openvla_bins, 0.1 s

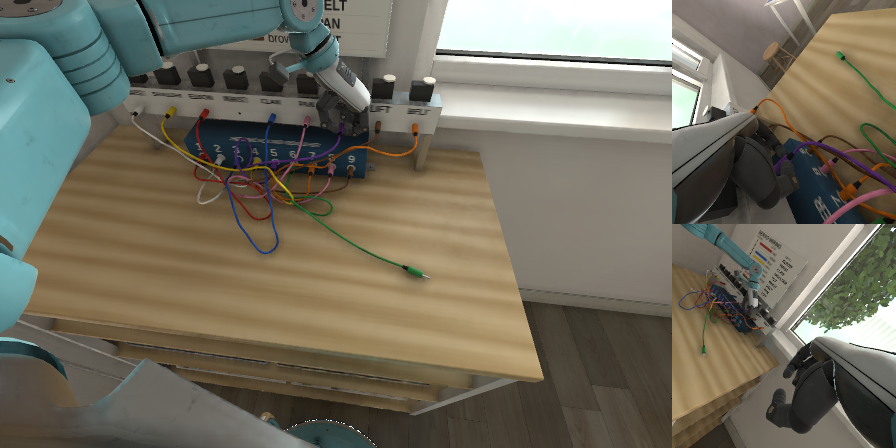R 401 34 215, -15 40 90, -26 -90 35, 10, tips 17 29 106, 18 65 107, 6 44 74. L 10 -179 563, -15 48 86, -98 -20 -6, 1, tips 18 -35 106, 19 -56 108, 7 -46 62. Base. Camera 446, 0 -61 -79

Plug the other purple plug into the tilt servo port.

128 128 128 128 128 128 29 128 128 128 128 128 128 128 128 128 127 127 129 130 128 128 0 128 128 128 128 128 128 128 128 128 128 128 128
